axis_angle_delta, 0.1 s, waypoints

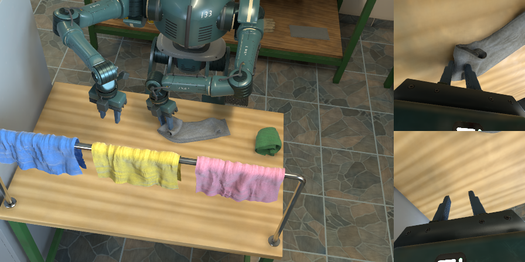R 532 -205 1004, 0 0 -100, 25 97 0, 43. L 388 -34 820, 13 24 -96, 45 85 28, 27. Base. Camera 1476 117 2210, -61 -2 -79, -12 99 7

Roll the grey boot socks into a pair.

right position: 0.0 0.1 0.0; rotation: 0.08 0.37 -0.92 0.3
left position: 0.1 0.3 -0.1; rotation: 0.95 -0.33 0.01 2.8; gripper: 2.2
base: 0.0 0.0 0.0
